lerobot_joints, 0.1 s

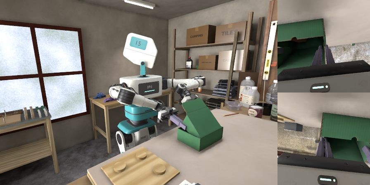R joints 98 18 -116 125 12 -102 119, 541 -65 130, 97 -5 -23, 5 100 2, 2. L joints 96 41 -94 128 38 -85 91, 547 127 144, 83 -1 -56, 0 100 -2, 14. Torso joints 355. Base. Camera 1022 -702 502, -80 55 -22, 57 82 -3
{"right_j1.pos": 97.6, "right_j2.pos": 18.5, "right_j3.pos": -115.8, "right_j4.pos": 124.8, "right_j5.pos": 12.3, "right_j6.pos": -101.6, "right_j7.pos": 118.8, "right_grip.pos": 1, "left_j1.pos": 96.2, "left_j2.pos": 40.7, "left_j3.pos": -94.4, "left_j4.pos": 127.7, "left_j5.pos": 37.6, "left_j6.pos": -84.8, "left_j7.pos": 91.4, "left_grip.pos": 11, "t1.pos": 354.9, "forward.pos": 0.0, "left.pos": 0.0, "turn_left.pos": 0.0}

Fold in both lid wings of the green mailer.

{"right_j1.pos": 97.6, "right_j2.pos": 18.2, "right_j3.pos": -115.6, "right_j4.pos": 124.6, "right_j5.pos": 12.7, "right_j6.pos": -101.8, "right_j7.pos": 118.7, "right_grip.pos": 0, "left_j1.pos": 96.2, "left_j2.pos": 40.8, "left_j3.pos": -94.3, "left_j4.pos": 127.6, "left_j5.pos": 37.8, "left_j6.pos": -84.5, "left_j7.pos": 91.4, "left_grip.pos": 16, "t1.pos": 354.9, "forward.pos": 0.0, "left.pos": 0.0, "turn_left.pos": 0.0}
